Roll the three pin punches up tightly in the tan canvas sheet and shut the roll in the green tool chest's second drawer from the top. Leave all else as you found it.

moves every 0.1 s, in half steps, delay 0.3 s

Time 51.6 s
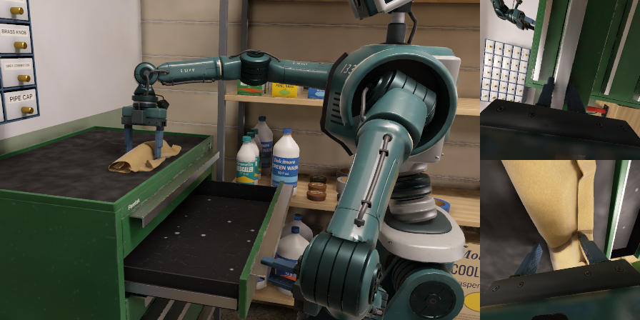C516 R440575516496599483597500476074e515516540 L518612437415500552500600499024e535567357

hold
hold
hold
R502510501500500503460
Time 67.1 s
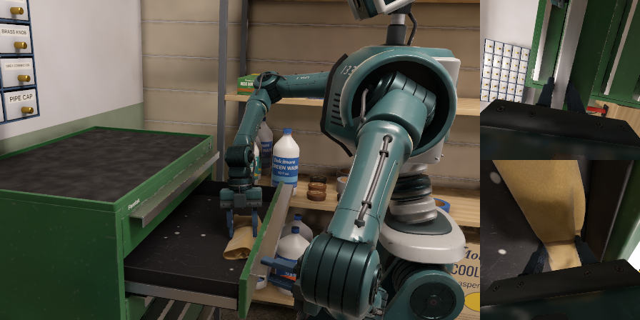C516 R510625501508598481599490489053e529531569 L518612437415500552500600499024e535567356

R479454503502506513500
R475450504501504514500
R466448508502502515500
R462448509503500518500
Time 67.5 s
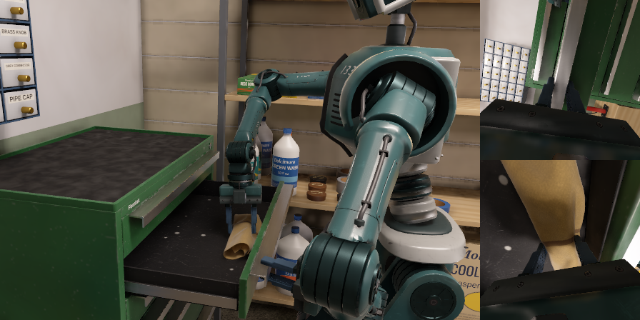C516 R508620502503598482599495486053e529527571 L518612437415500552500600499024e535567356

R458448508504500520500e505464504
R454450510503500521500e506462505
R448456510503500524500
R448464510503500524500
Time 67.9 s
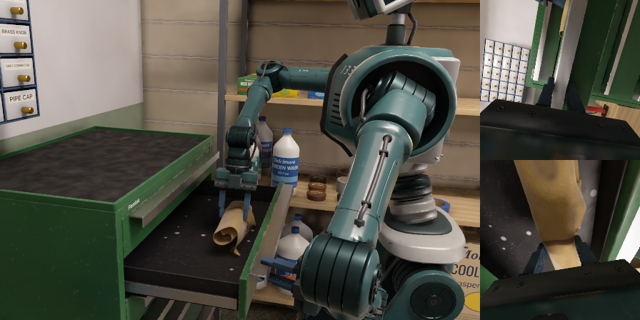C516 R500610503490598484599507485053e531521573 L518612437415500552500600499024e535567356

R466478508502500515500
hold
hold
hold
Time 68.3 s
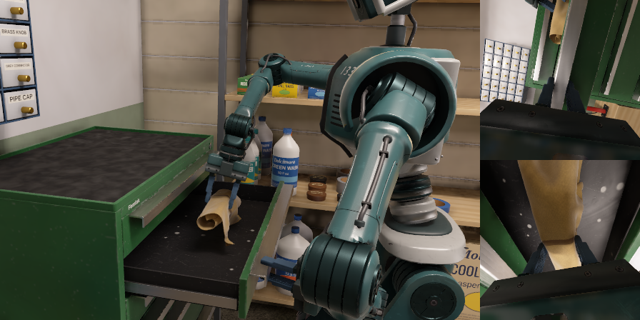C516 R491603505476596486596522486053e532516573 L518612437415500552500600499024e535567356

hold
hold
R501498498
hold
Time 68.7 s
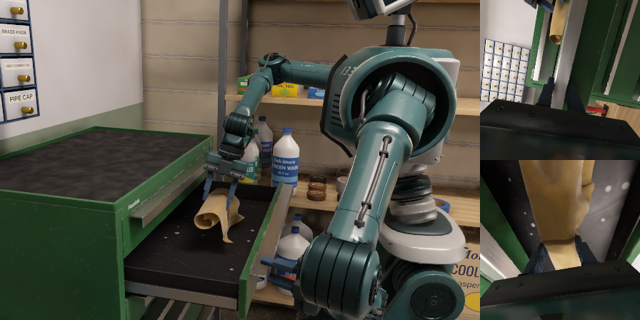C516 R491603505475596486596523486053e532516573 L518612437415500552500600499024e535567356

hold
hold
hold
hold
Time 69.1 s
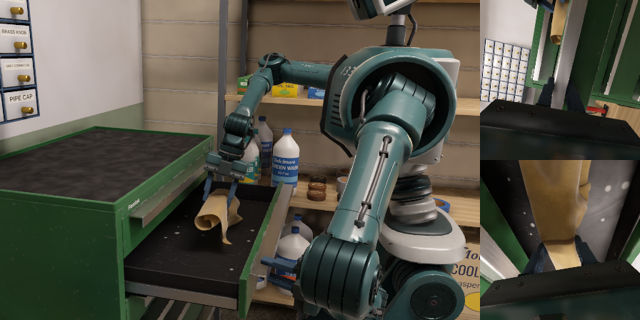C516 R491603505476596486596522486053e532517573 L518612437415500552500600499024e535567356

hold
hold
hold
hold
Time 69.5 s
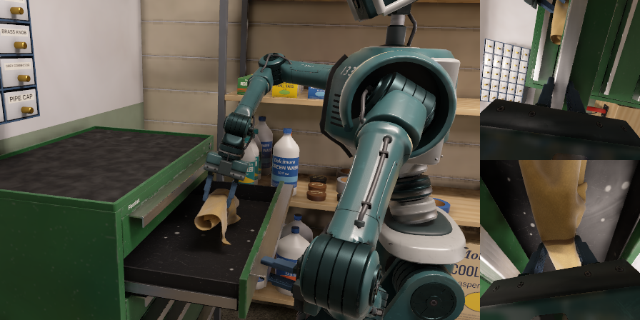C516 R491603505476596486596522486053e532517573 L518612437415500552500600499024e535567356

hold
hold
hold
hold
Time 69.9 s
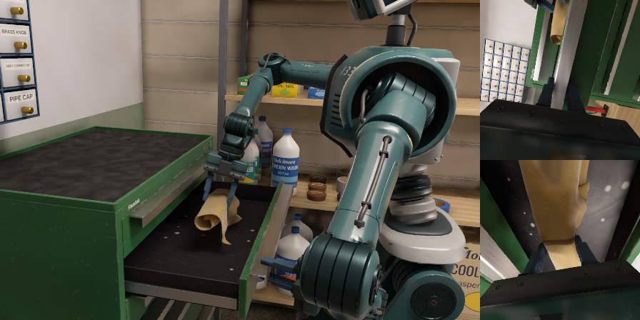C516 R491603505476596486596522486053e532517573 L518612437415500552500600499024e535567356

hold
hold
hold
hold
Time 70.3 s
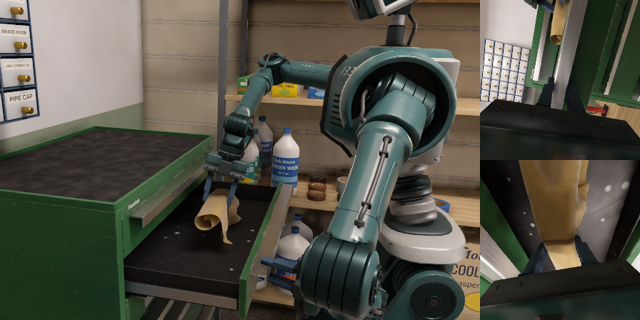C516 R491603505476596486596522486053e532517573 L518612437415500552500600499024e535567356

hold
hold
hold
hold
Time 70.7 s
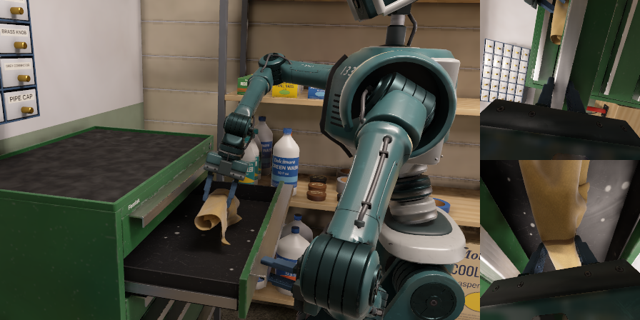C516 R491603505476596486596522486053e532517573 L518612437415500552500600499024e535567356

hold
hold
hold
hold
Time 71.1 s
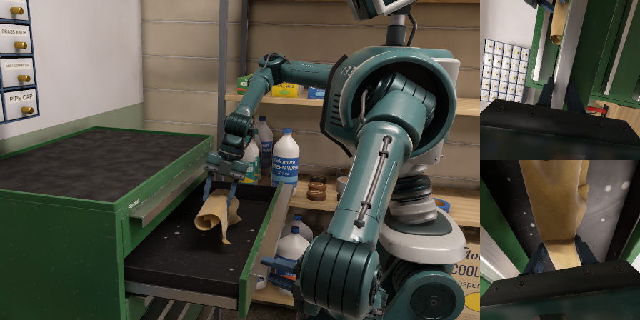C516 R491603505476596486596522486053e532517573 L518612437415500552500600499024e535567356

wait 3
R511516496500502497500
R521536494499504492500
R528546495498502487490
R528548495498502487460
R518530497499500492460
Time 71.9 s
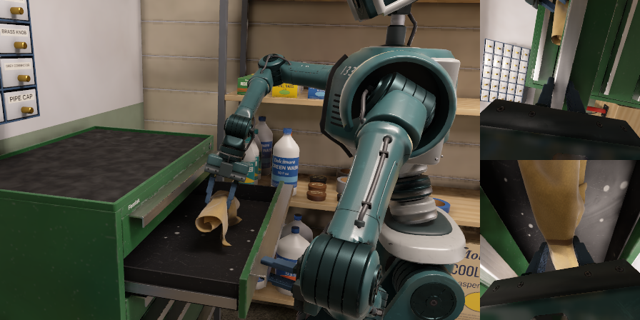C516 R493606504478596486597520485044e531519573 L518612437415500552500600499024e535567356

hold
hold
R500500500
hold
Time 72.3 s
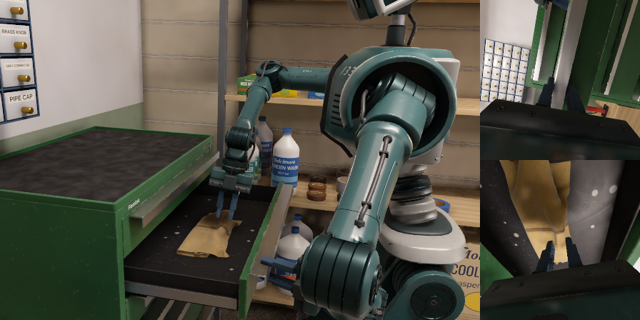C516 R496613504484598485598514484013e530523572 L518612437415500552500600499024e535567356

R500502500
R504516498510506495500
R507534498519512490500
R508542497522514487500
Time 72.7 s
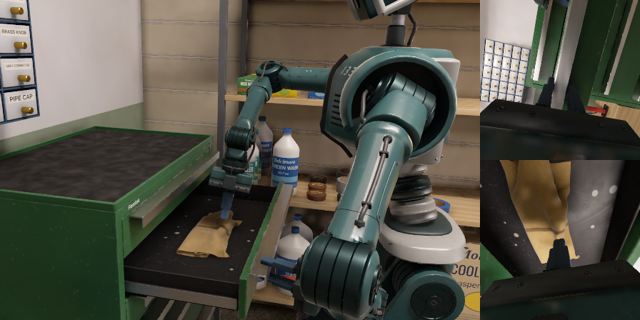C516 R496613504484598485598514484000e530523572 L518612437415500552500600499024e535567356

R507540498518512489500
R506534500511506494500
R503528500505502497500
R502526501
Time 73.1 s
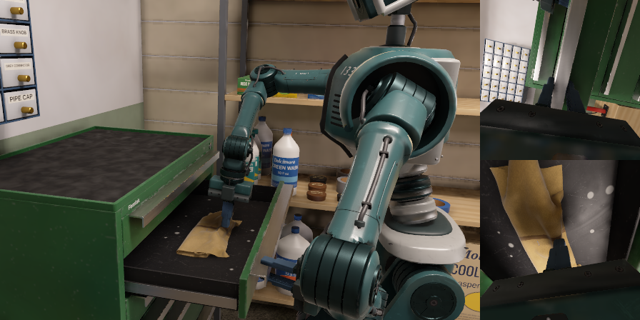C516 R498621504491600500597509477000e524527563 L518612437415500552500600499024e535567356

R500524500498500499500
R500516500498500499500
hold
hold
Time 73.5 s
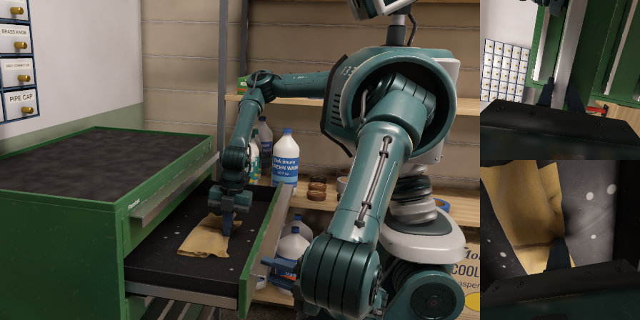C516 R498626504493600502597508476000e523530561 L518612437415500552500600499024e535567356

hold
R515508498498500493500
R531508495496500486500
R541508493496500480500
R541508493496500480500
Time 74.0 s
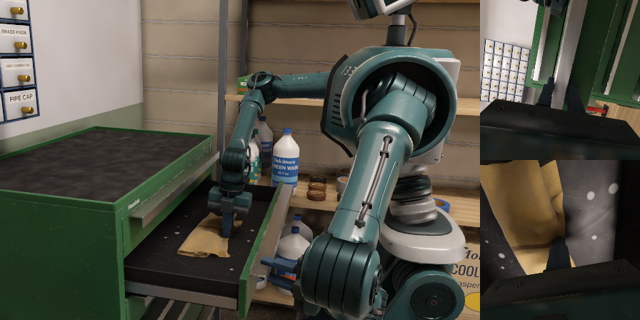C516 R499626503494600501597506476000e523530561 L518612437415500552500600499024e535567356

R541508493496498480500
R543508493496498480500
R543508493494500479500e502506501
R543508493494500479500e503510503
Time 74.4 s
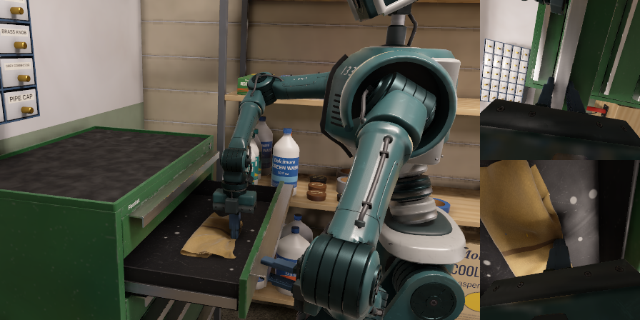C516 R506626502506600499597494476000e524532562 L518612437415500552500600499024e535567356

R542510494496500480500e501514498
R542510494496500480500
R530510497
hold
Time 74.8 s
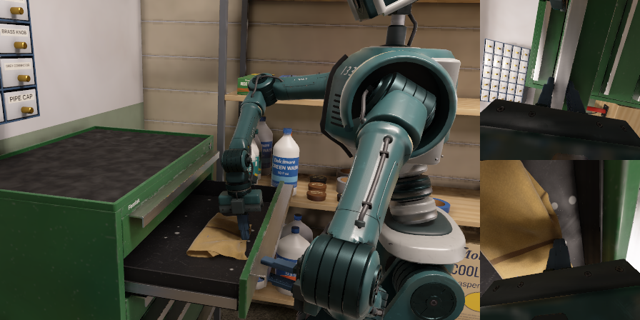C516 R513626500518598495595481477000e524533562 L518612437415500552500600499024e535567356

hold
hold
hold
hold
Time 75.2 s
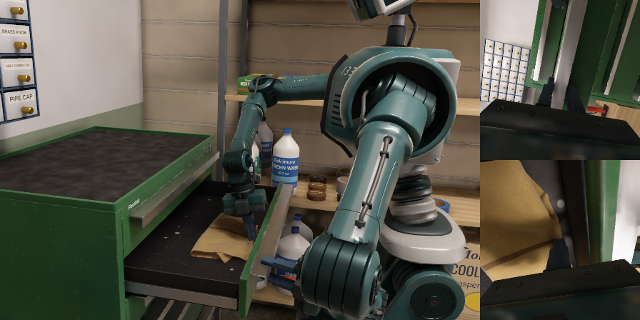C516 R516626500523597494594477477000e524533563 L518612437415500552500600499024e535567356

R507488501500496497530
R505466504498490499500
R495444512497472503500
R490436520495452506500
R488440526495442509500
R491452529495440509500
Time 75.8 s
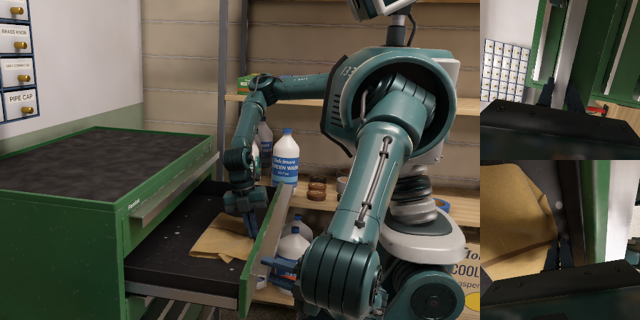C516 R517621501523597495596476482013e525529564 L518612437415500552500600499024e535567356

R495464530495438509500
R498474533495438509500
R499478534495438509500
R501480535496438507500
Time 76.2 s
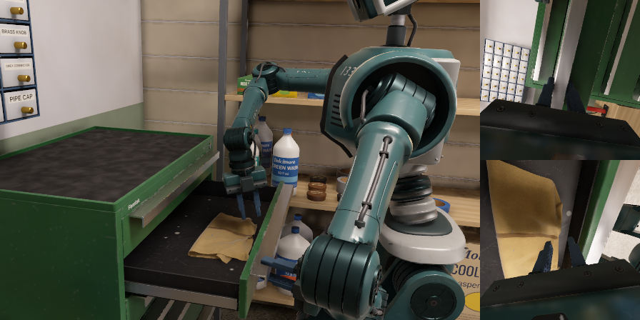C516 R515610506518598500596483524030e528521569 L518612437415500552500600499024e535567356

R502480534496440507500e526476528
R502482534493440508500e530478529
R501480533493438508500e535480533
R501480533495438509500e536482532
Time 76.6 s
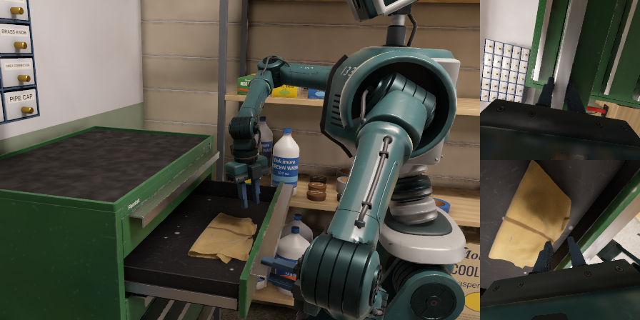C516 R515605513511599503576490564030e533517575 L518612437415500552500600499024e535567356

R501480533495438509500
R499482531495444509500
R501490520498464506500
hold
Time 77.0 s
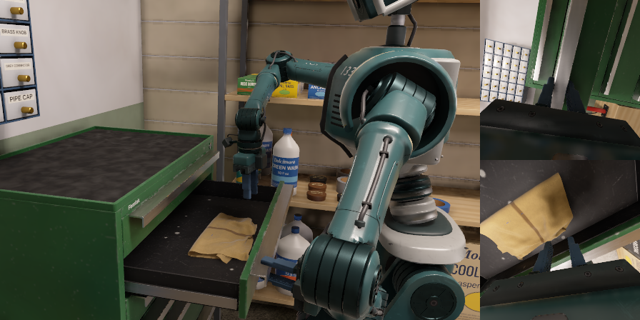C516 R515601520503600501541497591030e541513582 L518612437415500552500600499024e535567356

R500500500
hold
hold
hold
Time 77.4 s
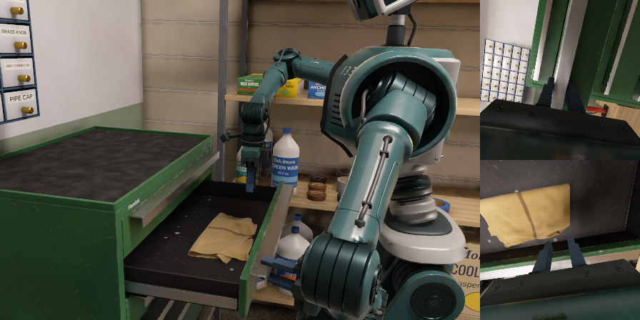C516 R515599523500600500520500598030e544513585 L518612437415500552500600499024e535567356

R499500502
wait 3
L497500500
L496500502 B498500500
L490500502 B496500500
L486500504 B494500500
L483500504 B492500500
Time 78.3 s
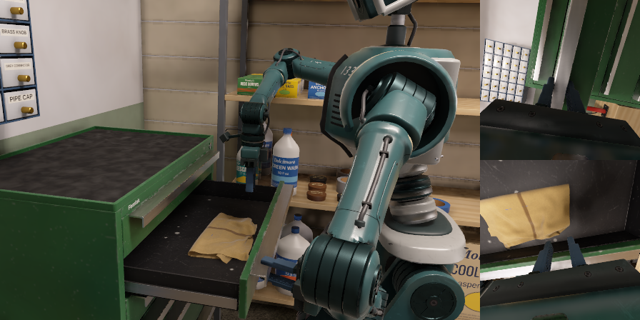C516 R515599523500600500520500598030e544513585 L518612437415500552500600499024e535567356

L479500506 B490500500
L476500506 B489500500
L473500506 B487500499
L471500506 B486500499
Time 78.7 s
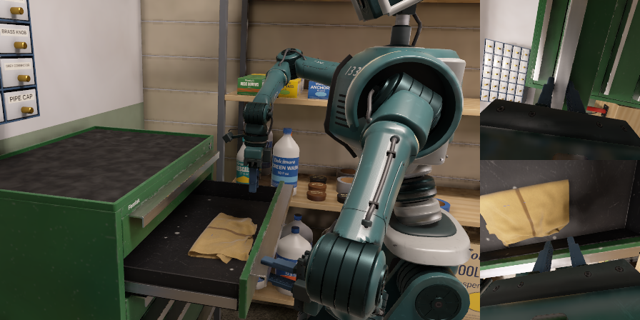C516 R518599523500600500520500598030e548513584 L518612437415500552500600499024e537566356

L469500508 B485500500
L468500509 B485500500
L468500509 B484500500
L466500508 B483500500
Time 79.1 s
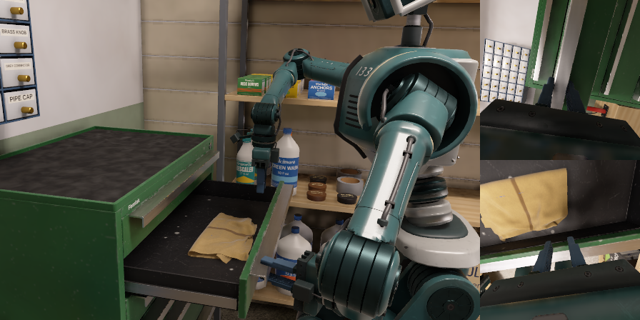C516 R524599522500600500520500598030e553513583 L518612437415500552500600499024e541565355

L468500509 B483500500
L469500508e483494507 B484500499
L471500509 B485500499
L471500509 B485500500
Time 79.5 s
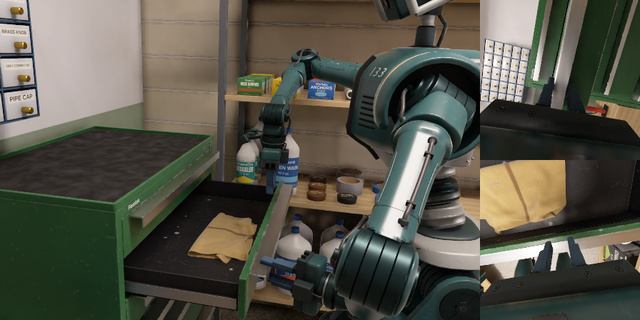C516 R531599520500600500520500598030e560513581 L518612437415500552500600500024e546564354

L474500509 B486500500
L476500509 B488500500
L481500507 B490500500
L483500507 B491500500
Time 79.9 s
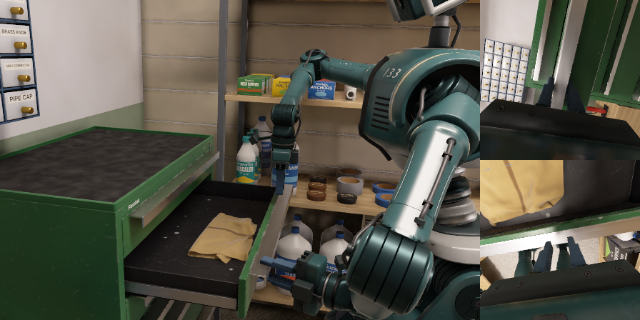C516 R537599519500600500520500598030e567513580 L518612437415500552500600500024e550563354

L486500507 B492500500
L490500505 B494500500
L495500503
B499500500
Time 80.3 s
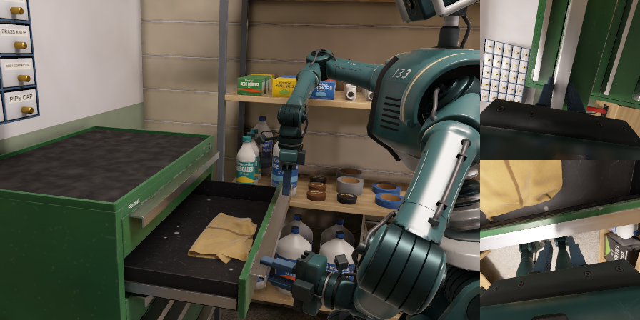C516 R541599518500600500520500598030e571513579 L518612437415500552500600500024e552563353

hold
hold
L517500496
L534500492
L547500488
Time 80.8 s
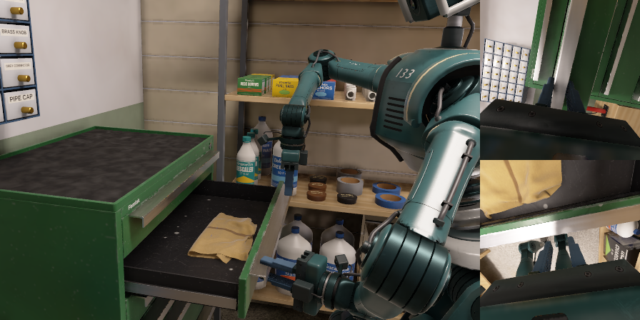C516 R542599518500600500520500598030e571513579 L518612437415500552500600500024e553563353

L550500488
L549500490
L546500490
L546500490
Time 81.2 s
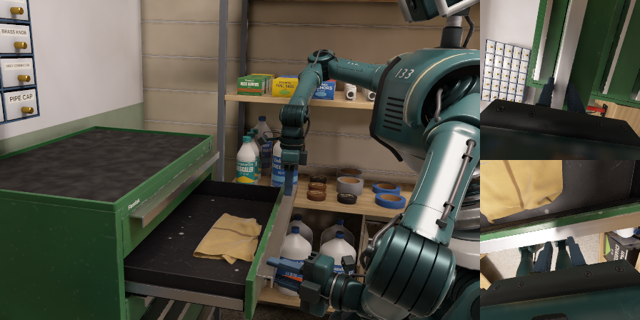C516 R542599518500600500520500598030e571513579 L524612435415500552500600500024e556564352

L546500490e510506498
L546500490
L543500490
L529500494
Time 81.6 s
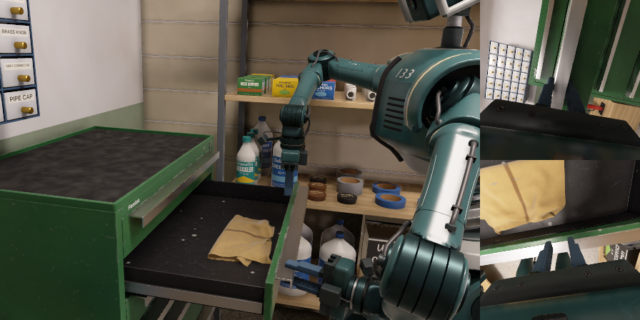C516 R542599518500600500520500598030e571513579 L533612433414500552500600500024e559565351

hold
hold
hold
L502500501500500500516
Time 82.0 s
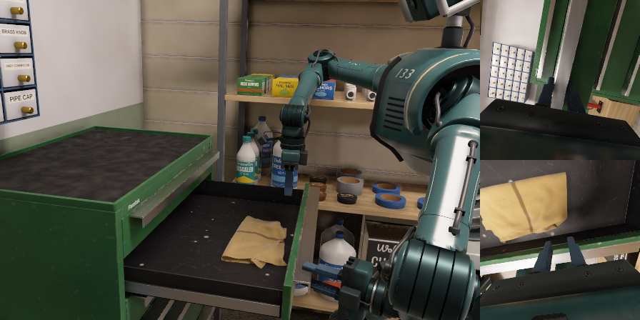C516 R542599518500600500520500598030e571513579 L539612432414500552500600500024e560566350

hold
hold
hold
L499500486
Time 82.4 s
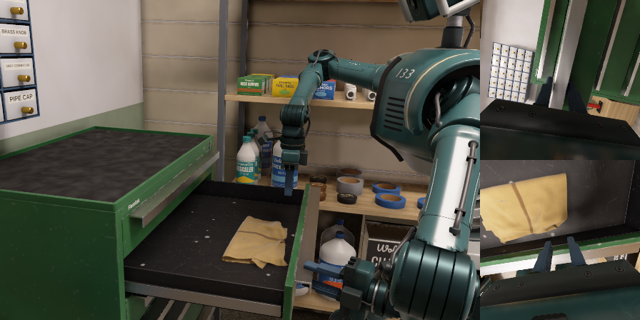C516 R542599518500600500520500598030e571513579 L540612432414500552500600500037e561566351

L500498460
L497494436
L492486424501500498500
L474470421500496497500
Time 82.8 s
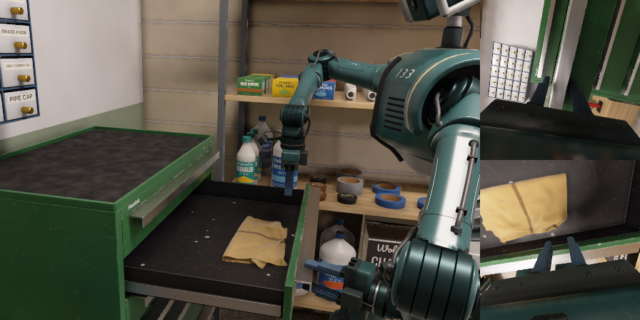C516 R542599518500600500520500598030e571513579 L540612428414500552500600499040e561564348

L450448421498488496500
L419430437501482490500
L410438484508484473500
L398450531516482464500
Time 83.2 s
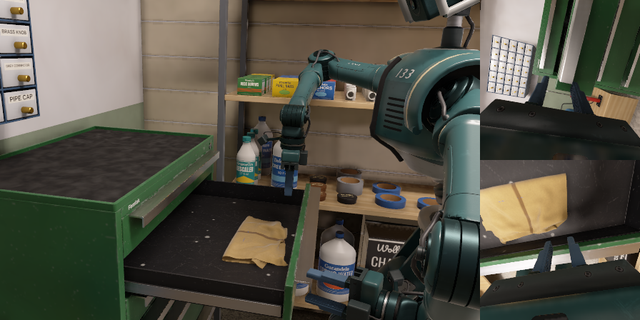C516 R542599518500600500520500598030e571513579 L534606412413502549502600499040e566549338

L397460556521482458500
L405468566523482453500
L415472569523482453500
L434480569523478453500
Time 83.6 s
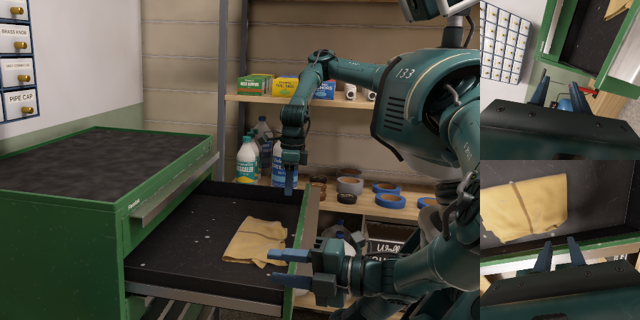C516 R542599518500600500520500598030e571513579 L514595414410519538525596511040e567538335

L459492565520472453500
L484502561518468452500
L501510557518464452500
L508512555517462454500e426522578
